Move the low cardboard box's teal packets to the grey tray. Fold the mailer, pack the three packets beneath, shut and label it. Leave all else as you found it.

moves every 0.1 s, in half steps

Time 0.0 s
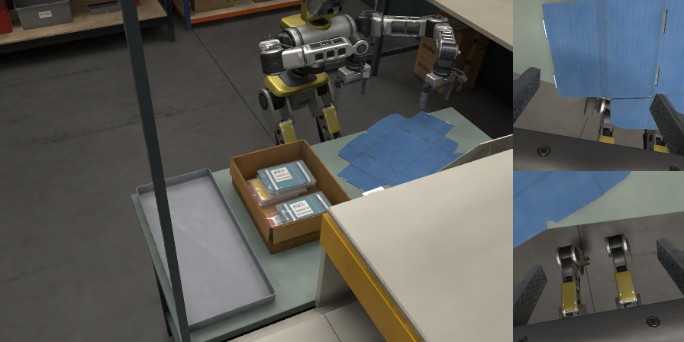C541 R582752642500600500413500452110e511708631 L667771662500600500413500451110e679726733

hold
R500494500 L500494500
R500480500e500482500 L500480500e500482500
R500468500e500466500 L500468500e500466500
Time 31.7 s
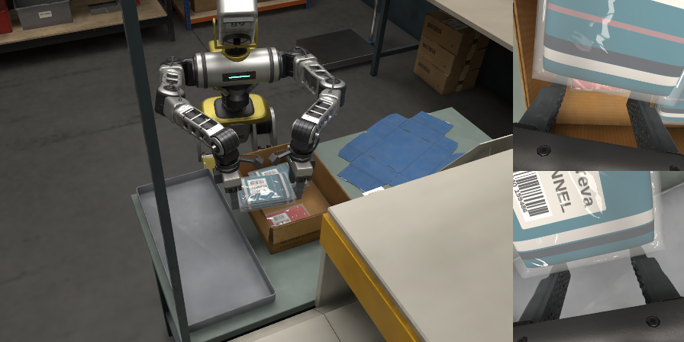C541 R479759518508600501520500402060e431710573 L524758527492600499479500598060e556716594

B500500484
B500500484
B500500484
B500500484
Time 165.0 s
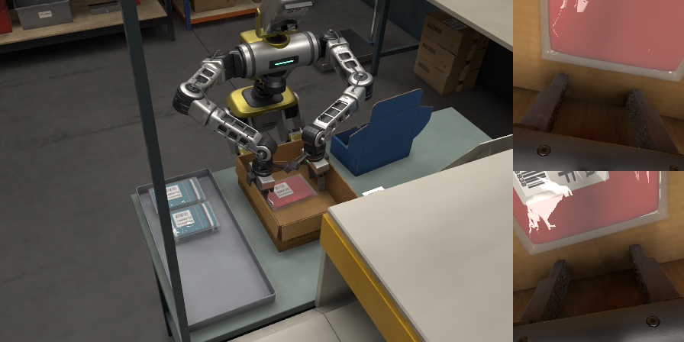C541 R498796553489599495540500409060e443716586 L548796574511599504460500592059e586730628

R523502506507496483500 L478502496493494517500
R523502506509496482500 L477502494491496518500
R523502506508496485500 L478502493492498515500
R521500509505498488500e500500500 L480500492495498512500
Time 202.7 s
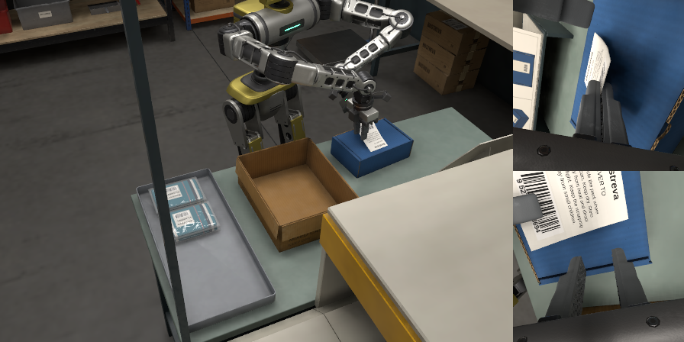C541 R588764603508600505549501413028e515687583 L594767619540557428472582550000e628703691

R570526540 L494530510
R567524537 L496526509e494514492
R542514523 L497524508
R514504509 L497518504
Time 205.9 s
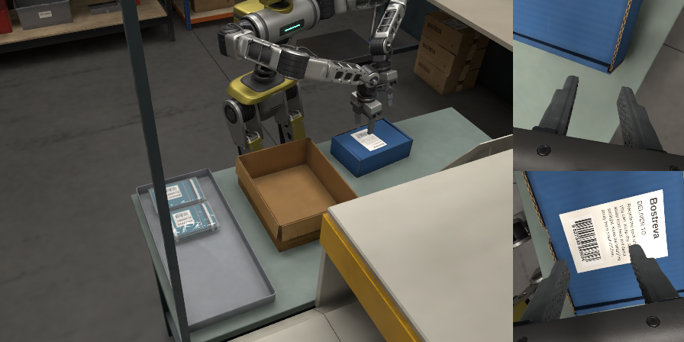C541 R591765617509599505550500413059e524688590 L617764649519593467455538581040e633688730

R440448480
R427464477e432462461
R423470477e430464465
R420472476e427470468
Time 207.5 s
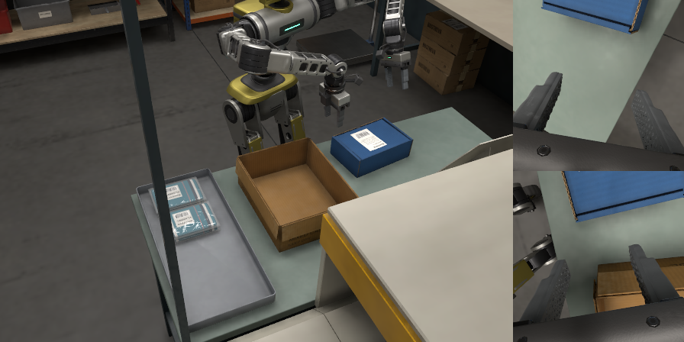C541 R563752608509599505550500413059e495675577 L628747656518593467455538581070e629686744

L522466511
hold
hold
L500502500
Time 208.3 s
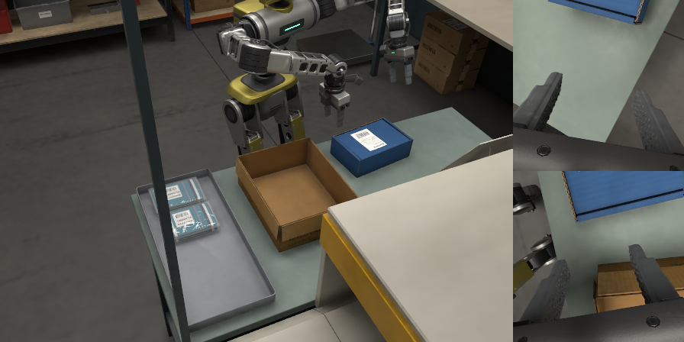C541 R563752608509599505550500413059e495675577 L630745657519593467454538581070e628686746

hold
hold
hold
hold
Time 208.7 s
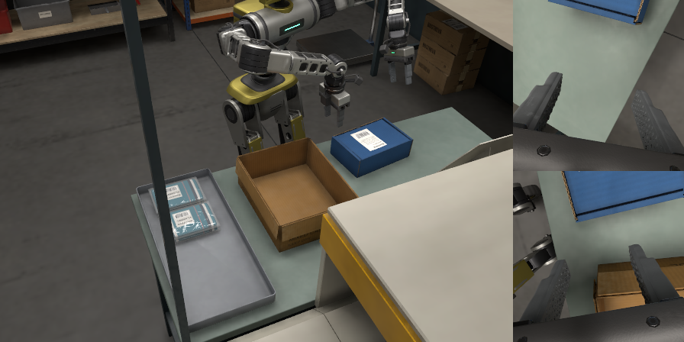C541 R563752608509599505550500413059e495675577 L630745657519593467454538581070e628686746

done
